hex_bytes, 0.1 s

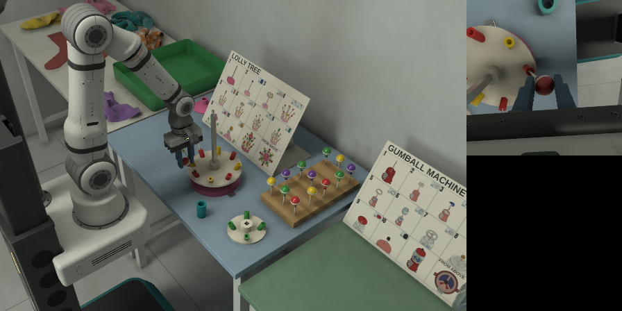R -150 1053 1246, 2 100 0, -83 2 -56, 28. Base. Camera 1191, 0 64 77, 100 0 0

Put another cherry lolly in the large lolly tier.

8008008008008008009BE800800800
